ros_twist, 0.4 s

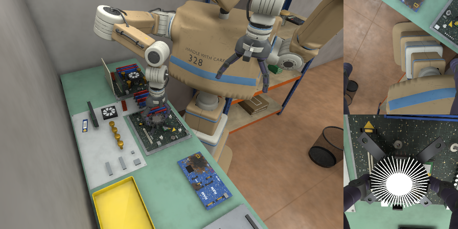R 325 -133 80, 2 -1 -100, -82 57 -2, 68, tips 0 -45 146, 0 40 146. L 279 154 352, 0 0 -100, 0 -100 0, 126, tips 0 75 146, 0 -74 147. Base. Camera 846 180 719, -64 -30 -71, -45 89 3

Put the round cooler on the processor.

right_twist: {linear: {x: -0.058, y: 0.059, z: -0.032}, angular: {x: 0.00, y: 0.00, z: 0.00}}
right_gripper: {position: 0.053}
right_thumb: {thumb_x: 0.000, thumb_y: 0.000, thumb_z: 0.000}
right_index: {index_x: 0.000, index_y: 0.000, index_z: 0.000}
left_twist: {linear: {x: 0.000, y: 0.001, z: 0.000}, angular: {x: 0.00, y: 0.00, z: 0.00}}
left_gripper: {position: 0.126}
left_thumb: {thumb_x: 0.000, thumb_y: 0.000, thumb_z: 0.000}
left_index: {index_x: 0.000, index_y: 0.000, index_z: 0.000}
cmd_vel: {linear: {x: 0.000, y: 0.000}, angular: {z: 0.000}}
